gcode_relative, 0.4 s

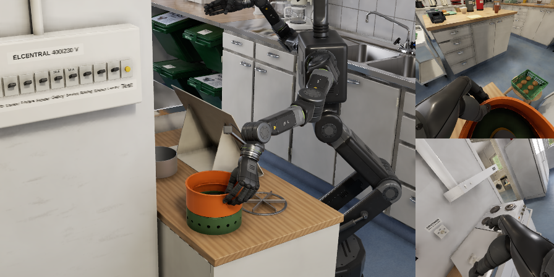R 448 -347 1264, 60 73 -33, 78 -62 5, 96, tips 15 -12 123, 21 106 124, 4 106 125, -13 107 122, -28 104 102. L 394 883 920, 54 4 -84, 29 -95 14, 0, tips 15 -40 124, 22 -52 125, 4 -51 124, -12 -46 120, -28 -49 109. Base. Camera 416 2567 1782, 2 -93 -37, -100 -3 1

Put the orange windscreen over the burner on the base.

T2 G91 G1 X0.8 Y0.9 Z0.9 A-0.3 B-0.1 C-0.7 S0.0
